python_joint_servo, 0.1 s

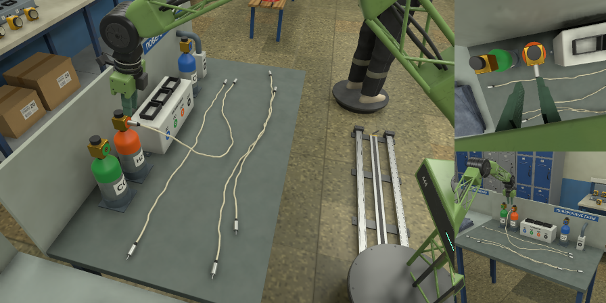R joints 1 45 72 0 53 2, 1054 -27 279, 18 -1 -98, -5 -100 0, 25. Torso joints 663. Base. Camera 693 628 797, 10 -71 -69, -99 -14 0
arm.servo_j([0.026, 0.781, 1.253, -0.006, 0.924, 0.030])
arm.gripper.move(0.025)
torso.move(0.663)
base.move(0.000, 0.000, 0.000)

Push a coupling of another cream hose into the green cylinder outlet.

arm.servo_j([0.002, 0.778, 1.266, 0.023, 0.920, -0.118])
